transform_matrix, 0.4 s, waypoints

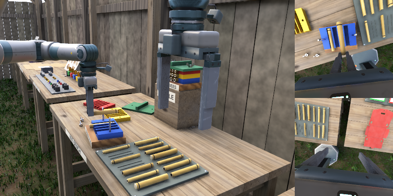R 481 -360 322, 0 0 -100, 0 -100 0, 128. L 485 273 124, 0 -1 -100, -16 -99 1, 18. Base. Camera 159 -754 495, 49 82 -28, 86 -51 2
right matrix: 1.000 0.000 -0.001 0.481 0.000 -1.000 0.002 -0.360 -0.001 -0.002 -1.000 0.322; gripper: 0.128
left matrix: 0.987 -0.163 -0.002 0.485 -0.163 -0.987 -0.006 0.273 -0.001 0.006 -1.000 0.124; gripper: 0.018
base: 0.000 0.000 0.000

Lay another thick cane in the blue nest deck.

right matrix: 1.000 0.001 -0.001 0.482 0.001 -1.000 0.001 -0.361 -0.001 -0.001 -1.000 0.321
left matrix: 0.986 -0.167 -0.001 0.484 -0.167 -0.986 -0.001 0.276 -0.001 0.002 -1.000 0.073; gripper: 0.010
